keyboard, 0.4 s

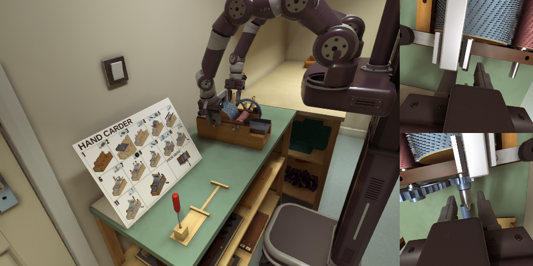R 146 454 1129, -12 97 -23, -87 1 49, 36. L 34 455 923, 15 95 27, 88 0 -48, 32. Base. Camera 581, -3 48 87, 100 7 0

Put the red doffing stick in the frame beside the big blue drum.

R> d3 r24 w6 L> a22 r19 s86 k1 q13 z12
